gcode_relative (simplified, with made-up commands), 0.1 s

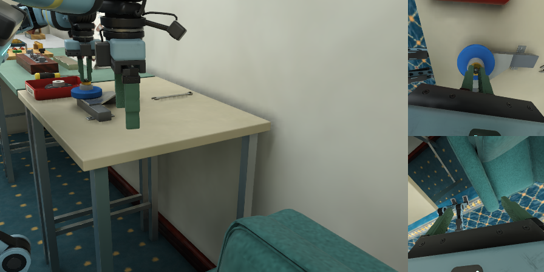R 393 -391 186, 0 0 -100, 0 -100 0, 110. L 358 302 98, -1 1 -100, 99 11 -1, 12. Base. Camera 304 -1033 380, 31 88 -35, 95 -32 3

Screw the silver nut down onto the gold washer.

T2 G91 G1 X0.0 Y0.0 Z0.0 A-0.2 B0.0 C-12.5 S0.0
